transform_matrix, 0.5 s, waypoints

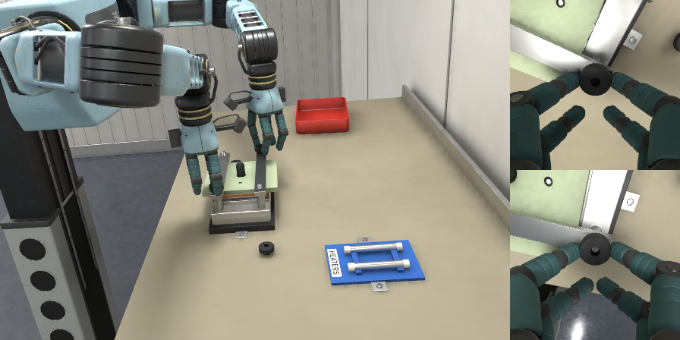R 291 -134 97, 0 0 -100, 27 -96 -1, 22, tips 19 -19 130, 19 20 131, -19 9 127, -19 -9 127. L 410 56 97, 0 0 -100, -43 90 0, 24, tips 18 20 131, 19 -20 131, -19 -18 130, -19 16 130. Base. Camera 459 -1001 530, -7 90 -42, 99 4 -9
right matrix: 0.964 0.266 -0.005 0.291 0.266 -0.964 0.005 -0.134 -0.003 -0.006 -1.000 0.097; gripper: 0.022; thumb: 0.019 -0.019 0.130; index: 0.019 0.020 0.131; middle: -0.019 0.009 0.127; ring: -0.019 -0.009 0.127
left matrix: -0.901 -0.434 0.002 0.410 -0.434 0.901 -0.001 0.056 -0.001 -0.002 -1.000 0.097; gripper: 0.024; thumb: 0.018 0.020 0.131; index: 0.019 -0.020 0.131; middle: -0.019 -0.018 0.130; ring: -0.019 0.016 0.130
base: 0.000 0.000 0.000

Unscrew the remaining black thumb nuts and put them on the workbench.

right matrix: 0.689 0.725 0.002 0.297 0.725 -0.689 0.003 -0.142 0.004 0.000 -1.000 0.097; gripper: 0.006; thumb: 0.019 0.008 0.118; index: 0.019 -0.021 0.107; middle: -0.019 -0.017 0.111; ring: -0.019 0.016 0.111
left matrix: -0.550 -0.835 0.002 0.403 -0.835 0.550 0.000 0.063 -0.001 -0.001 -1.000 0.097; gripper: 0.007; thumb: 0.019 -0.005 0.120; index: 0.019 0.015 0.113; middle: -0.019 0.010 0.116; ring: -0.019 -0.012 0.116
